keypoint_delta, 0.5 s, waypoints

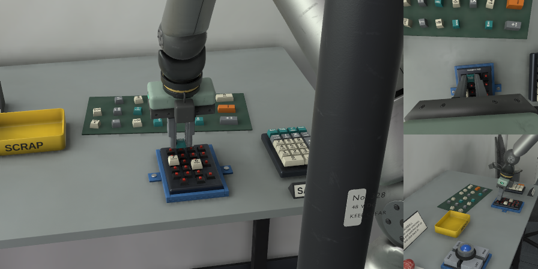R -37 599 984, -3 98 19, 98 0 18, 17. Camera 647, 0 51 86, 100 0 0

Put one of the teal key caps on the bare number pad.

R500507500505499500496499499
